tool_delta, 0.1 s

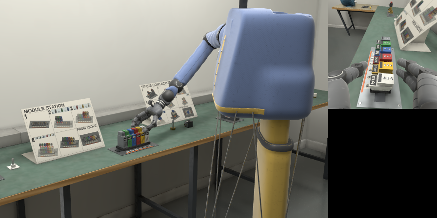R -128 746 2414, -60 60 -53, -66 0 75, 77, tips 0 -51 177, 15 49 178, -15 49 178. Base. Camera 853, 0 25 97, 100 -1 0

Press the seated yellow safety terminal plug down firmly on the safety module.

R519503484499495492491t500505500i500495500m500495500 B500500500
